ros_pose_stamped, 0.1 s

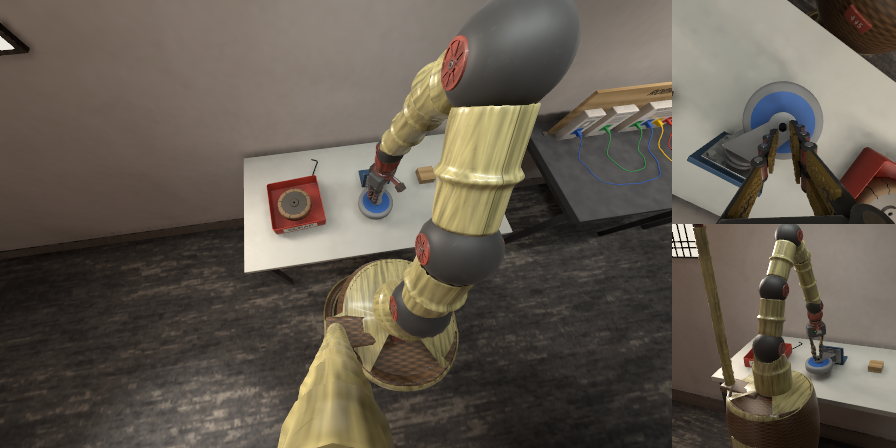R 458 19 927, 0 0 -100, -67 74 0, 18. Camera 34 191 1727, 36 -1 -93, -3 -100 0
pose: {position: {x: 0.4585, y: 0.0189, z: 0.9267}, orientation: {x: 0.358, y: -0.934, z: 0.000, w: 0.001}}
gripper: {position: 0.0180}

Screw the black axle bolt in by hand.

pose: {position: {x: 0.4497, y: 0.0109, z: 0.9264}, orientation: {x: 0.438, y: -0.899, z: 0.000, w: 0.001}}
